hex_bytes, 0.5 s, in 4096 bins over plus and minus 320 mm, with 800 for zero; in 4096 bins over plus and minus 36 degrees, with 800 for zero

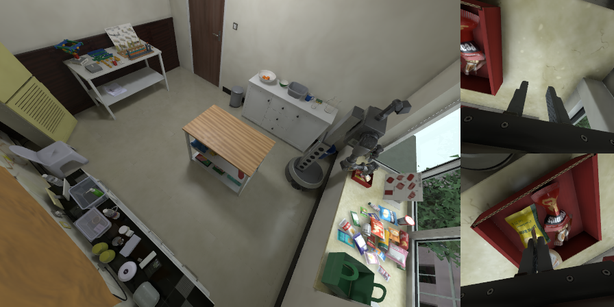R 1792 1462 794, 30 95 -2, 74 -22 64, 4. L 1951 1442 986, 23 95 -20, 59 3 81, 32. Base. Camera 2180, 10 83 55, 99 -12 0

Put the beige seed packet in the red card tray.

8497E392C8E08D280190D800800800800800800B58800800800
